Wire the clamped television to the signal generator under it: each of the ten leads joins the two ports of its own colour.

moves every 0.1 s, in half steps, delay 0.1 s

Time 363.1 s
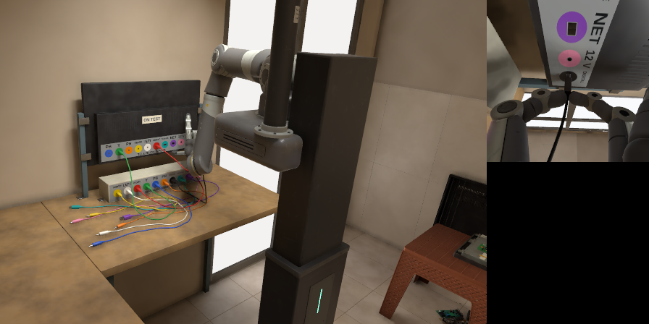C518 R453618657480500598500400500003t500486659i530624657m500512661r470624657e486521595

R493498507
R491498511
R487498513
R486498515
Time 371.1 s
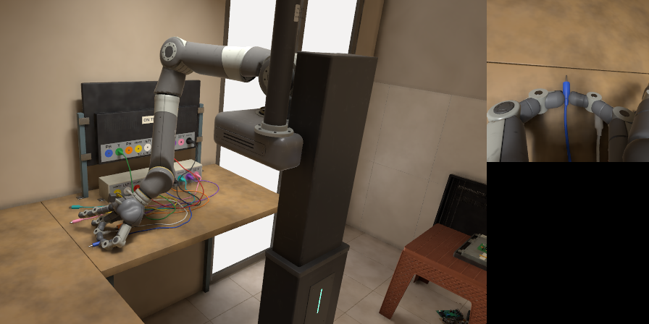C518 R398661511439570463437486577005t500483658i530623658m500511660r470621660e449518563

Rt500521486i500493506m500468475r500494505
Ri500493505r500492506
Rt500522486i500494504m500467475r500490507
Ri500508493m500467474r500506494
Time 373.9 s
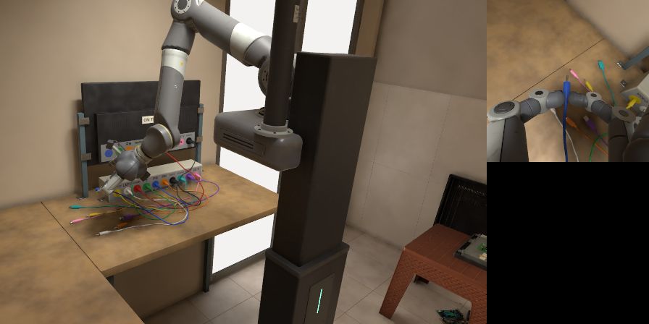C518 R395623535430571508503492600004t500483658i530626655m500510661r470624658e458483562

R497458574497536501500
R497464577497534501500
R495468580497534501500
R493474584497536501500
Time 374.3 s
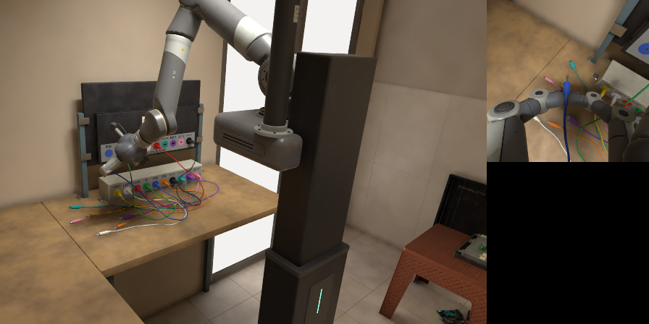C518 R394614552434571525530495595004t500483658i530626655m500510661r470624658e464473561

R494482587499536502500
R491492587499536502500
R489502586497536501500
R485512578499534502500
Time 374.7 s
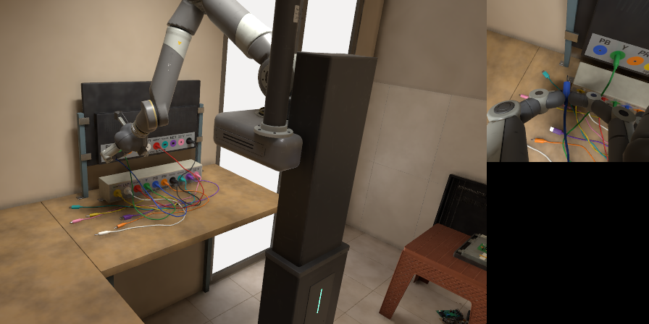C518 R393610572442571541555497583004t500483658i530626655m500510661r470624658e466469561

R482520572499532502500
R480528556499522502500
R481530540499512502500
R490518520
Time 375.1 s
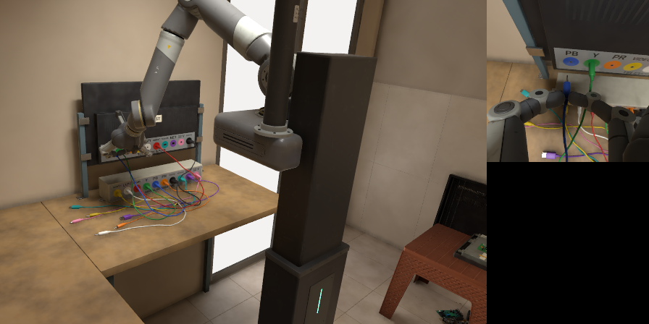C518 R388615589452571552573500568004t500483658i530626655m500510661r470624658e461477562

hold
hold
hold
hold
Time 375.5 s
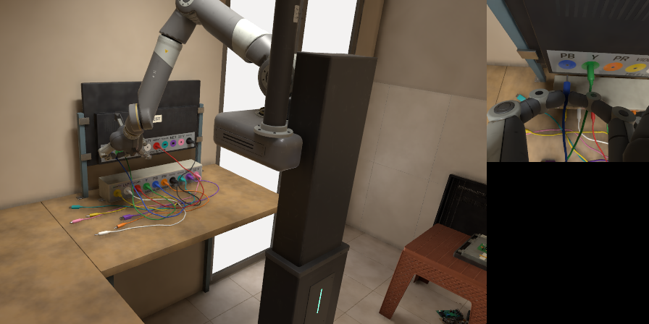C518 R388617590453571552574500567004t500483658i530626655m500510661r470624658e461478562

hold
R502500501
hold
R499500502
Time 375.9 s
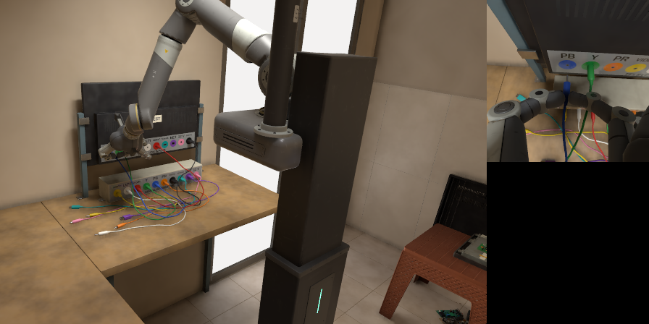C518 R388617590452571552574500567004t500483658i530626655m500510661r470624658e461478562

R492500509500498500500
R486502515502496501500
R487502516
R490500512
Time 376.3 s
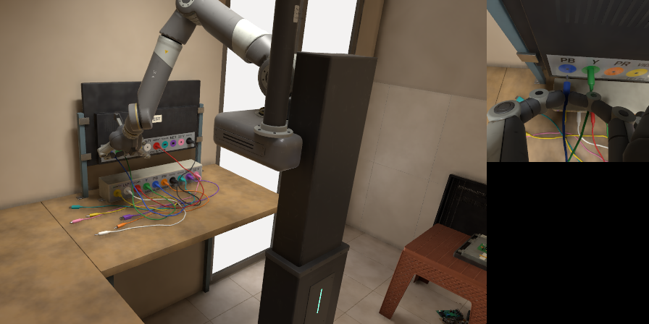C518 R386617592452570552573500568004t500483658i530626655m500510661r470624658e461479563

R491498511
R493500507
R495500504
R497500505
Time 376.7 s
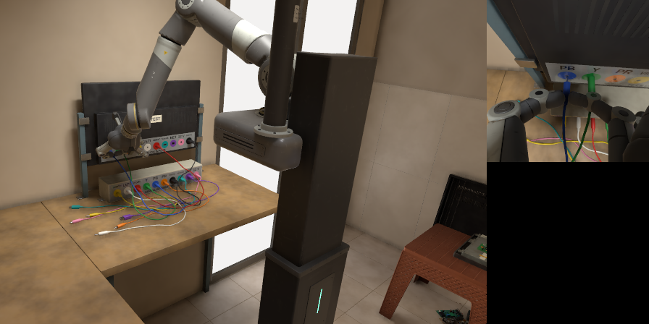C518 R384617594451570552573500569004t500483658i530626655m500510661r470624658e461479563

hold
hold
R495498508
R491498511
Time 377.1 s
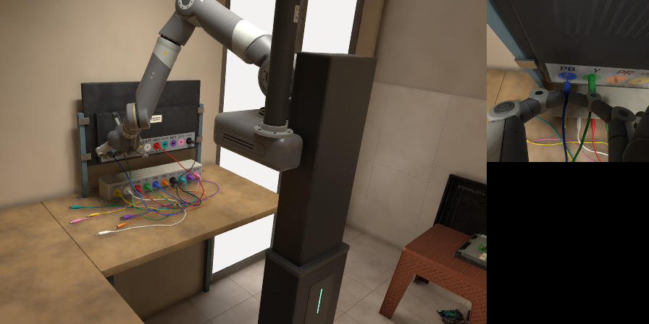C518 R384617595451571552573500569004t500483658i530626655m500510661r470624658e461480563

R490498512
R488498514
hold
hold
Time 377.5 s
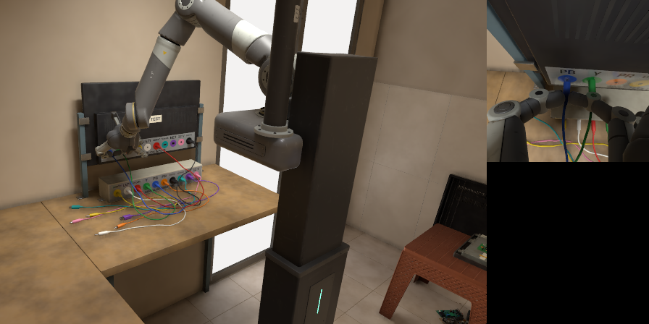C518 R383617595452571551573500569004t500483658i530626655m500510661r470624658e460480563

hold
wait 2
R496498507t500502498i500499502m500485489
R498498503t500497499m500508499
R499500502m500509499
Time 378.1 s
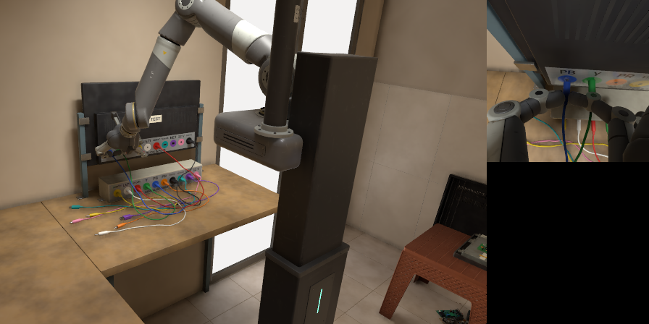C518 R383617595452571552573500569004t500483658i530626655m500510661r470624658e460480563

R502500501m500511500
R507502493505502503500m500505501
R512504486509506508500m500500501
R510508485512508510500
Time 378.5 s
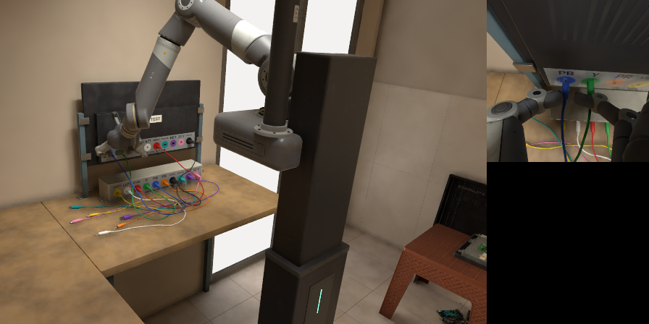C518 R383617596451569553573500568015t500481657i530625657m500519659r470624658e460480563

R508510488512506510500m500498500
R504508493507504507500m500498500
Rt500501501m500498500
hold
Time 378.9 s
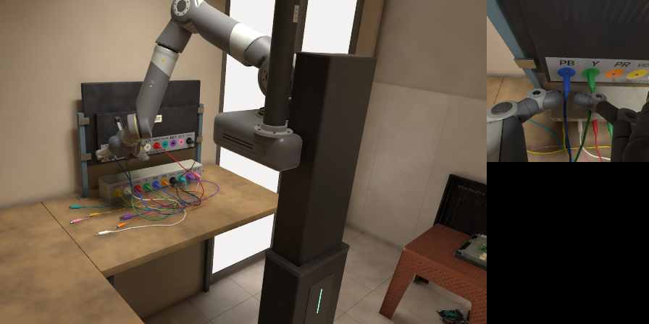C518 R385618593449561560576500565014t500480657i530625657m500517660r470624658e457485563

hold
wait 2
Rt500504500m500495500
Rt500505500
Rm500494500
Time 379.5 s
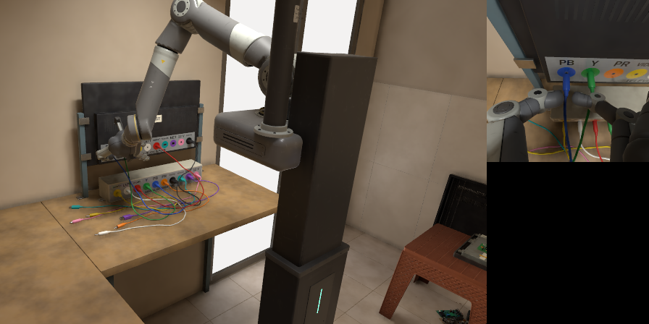C518 R385618593449561560576500565009t500483658i530625657m500515661r470624658e457485562

Rt500504499m500494499
Rt500504499m500494499
Rt500499500m500494499
Rm500494499
